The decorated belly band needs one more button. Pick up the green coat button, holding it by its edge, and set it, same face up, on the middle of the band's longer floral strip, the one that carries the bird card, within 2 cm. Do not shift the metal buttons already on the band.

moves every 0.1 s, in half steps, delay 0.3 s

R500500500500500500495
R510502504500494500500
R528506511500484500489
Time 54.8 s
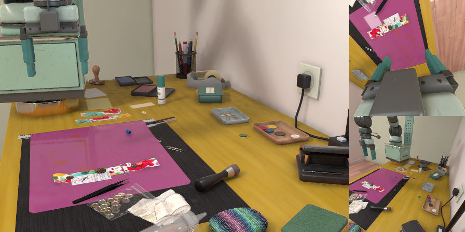C519 R440542441500600500401500484094e415424492

R556512519500474500500
R580518527500466500495
R595522532500462500500
R603524536500460500495
R605526536500460500500
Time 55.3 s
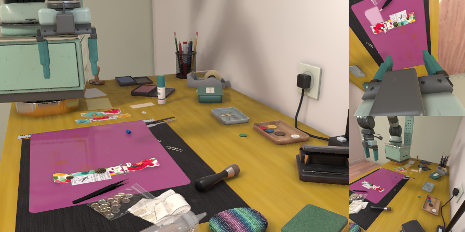C519 R447543444500600500404500472078e417425492

R605526536500460500495
R609528538500458500500
R607530536500460498494
R607532536500460498500
R605534536500460500495
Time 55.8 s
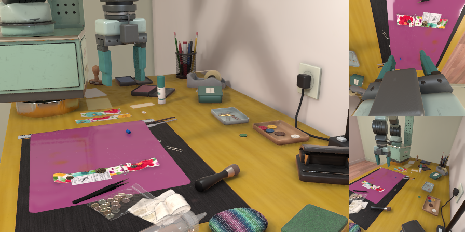C519 R474550452499600500420500440068e430432492

R605534536500460500500
R603536536500460498495
R603540536500460498500
R603542536500460500495
R601544534498460500500
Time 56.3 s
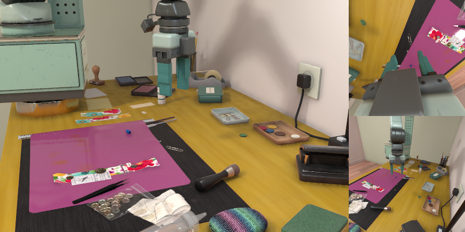C519 R501558462499600500446500416052e445445492

R601548534498460498494
R597554534500458498500
R587558530500460498495
R572554525500460500500
R552550517500460500500
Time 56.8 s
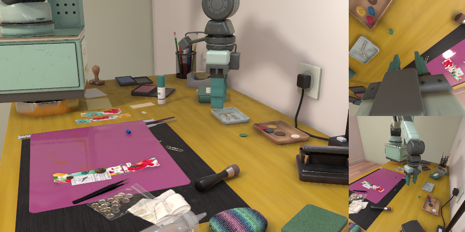C519 R527569470500600500479500402041e460465495

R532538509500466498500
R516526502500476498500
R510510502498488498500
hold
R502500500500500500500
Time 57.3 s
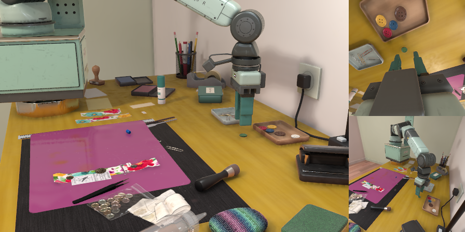C519 R541581475500600500512501401036e469491500

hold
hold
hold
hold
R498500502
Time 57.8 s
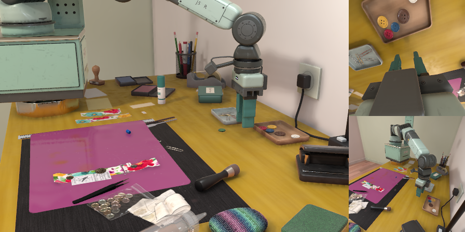C519 R541582475500600500515500401036e470494501

R486500512
R472500523
R455498539
R443500549
R441498547
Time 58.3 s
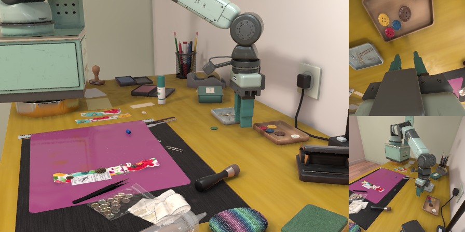C519 R540582477500600500515500401036e470491500

R451500539
R470500525
R482500516
R492500508
R496500504
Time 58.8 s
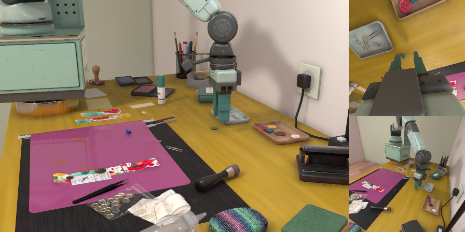C519 R527582488500600500515500401036e466472500

hold
R500500500
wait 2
R494508504
R490518508
R490528508
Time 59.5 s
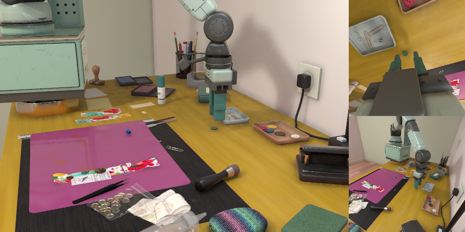C519 R525582489500600500515500401036e466469501

R494532506
R498530502
R500524500
R500518500
R500510500
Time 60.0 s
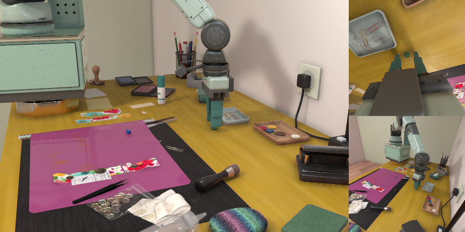C519 R524588490500600500515500401036e466472501

hold
R500504500
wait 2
R500500500
R500498500
R500496500
R500498500500500500480
hold
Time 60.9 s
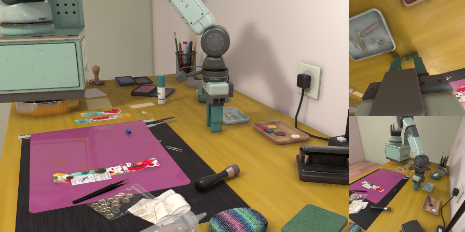C519 R524591490500600500515500401036e467474501

R500500500
hold
hold
hold
hold
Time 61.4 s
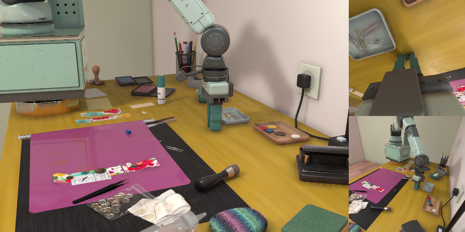C519 R524591490500600500515500401019e467474501

hold
R498482498500498500495
R492462494500494500500
R474446474500492500500
R453446453500492500500
R435456433500492500500
R423470423500492500500
R420486417500492500500
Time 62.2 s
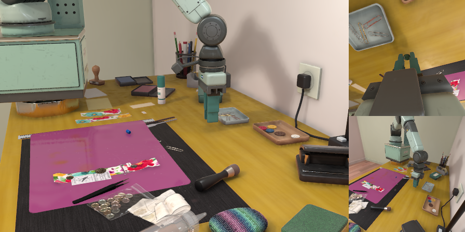C519 R520583487500600500519500402018e464468500

R420494417500492502500
R418500414500492502500
R416502416500490500500
R419504419500492500500
R420506415500492500500
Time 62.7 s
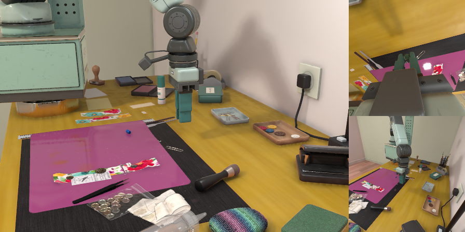C519 R501577467500600500526500403018e451458487

R419508419500492500500
R418508416500492500500
R421510421500490500500
R429512427500490500500
R441510439500492500500
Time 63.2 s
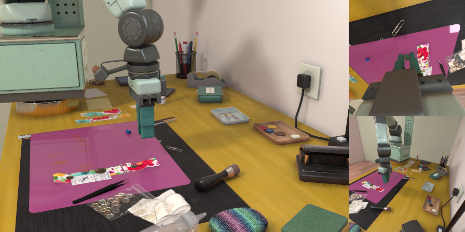C519 R480579446500600500533500406018e436457474

R455508453500492500500
R471506469
R482504482498496500500
R494500494
hold
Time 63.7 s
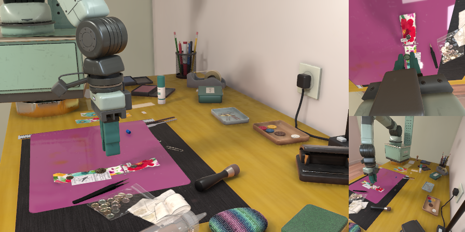C519 R464581430500600500540500409018e422461465

hold
hold
R486504494
R470510487
R456520483
R458528483
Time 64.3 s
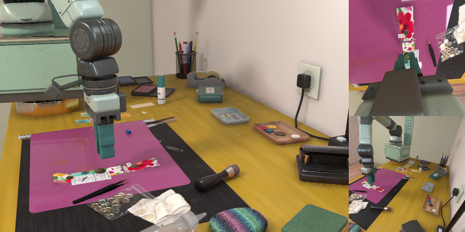C519 R463581429500600500541499409018e421462464

R472532487
R486532494
R498522498
R500512500
hold
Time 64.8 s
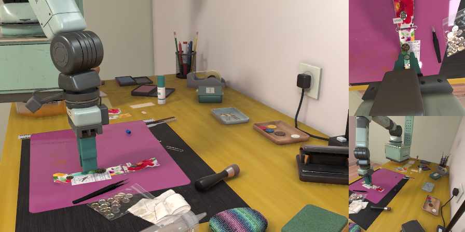C519 R454587425500600500542500409018e416465461

R500502500
hold
hold
R500500500500500500510
hold
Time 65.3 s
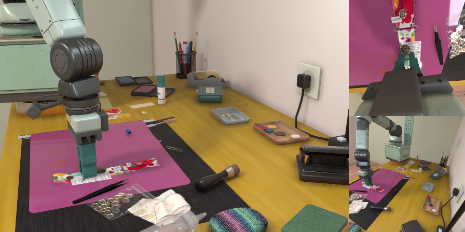C519 R454590425500600500541499409018e416467460

hold
hold
R500498500
R500488500
R500474500500500500508
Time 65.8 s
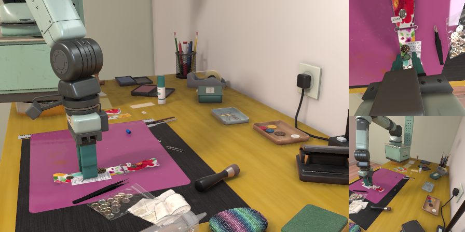C519 R454590425500600500541499409028e417467460

R500452500
R500434500502500500516
R500426500
R500432500500500500510
R500450500
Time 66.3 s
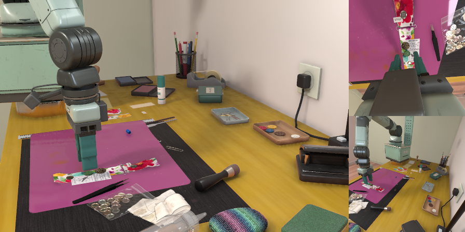C519 R454583425501600500541499409043e415463461

R500468500
hold
R500496500
hold
hold
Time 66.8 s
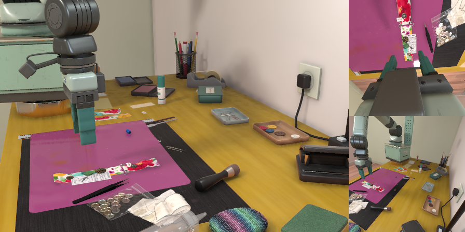C519 R454570425500600500541500409060e412453465

hold
hold
hold
hold
hold
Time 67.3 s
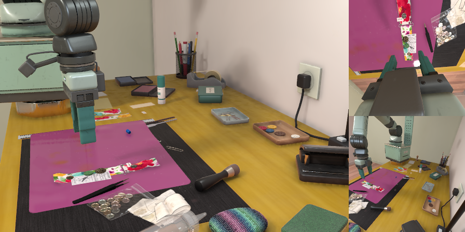C519 R454570425500600500541500409060e412453465

hold
hold
hold
hold
hold
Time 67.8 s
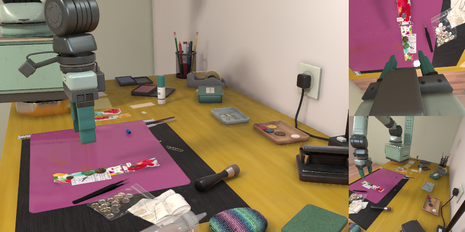C519 R454570425500600500541500409060e412453465

done
